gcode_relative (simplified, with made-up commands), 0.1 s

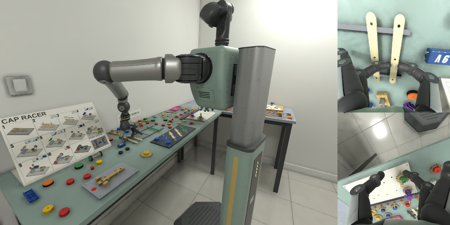R 348 -442 113, 1 0 -100, 11 99 0, 41, tips 0 -31 145, 23 102 129, 0 28 146, -23 102 129. L 530 273 5, 1 -7 -100, -19 98 -7, 13, tips 0 17 129, 23 -100 131, 0 -13 131, -23 -103 129. Base. Camera -343 751 460, 69 -67 -27, -70 -71 -1

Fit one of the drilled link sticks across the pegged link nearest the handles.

T1 G91 G1 X0.0 Y0.0 Z0.0 A0.0 B0.0 C0.0 S42.1
T2 G91 G1 X0.0 Y-0.1 Z2.8 A0.0 B0.0 C0.0 S0.0
T2 M100 (index) 0.0 3.1 2.6
T2 M100 (ring) 0.0 1.7 1.2
